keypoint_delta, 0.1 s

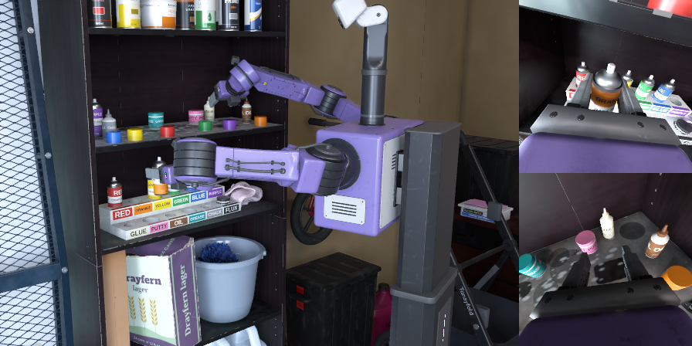R -124 188 1914, -39 46 80, 90 0 44, 59. L -300 369 1667, -71 12 69, 70 0 72, 45. Base. Camera 1422, 0 22 98, 100 0 0

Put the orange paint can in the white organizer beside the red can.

R468494535518493522525494505 L471531537492496492506496506
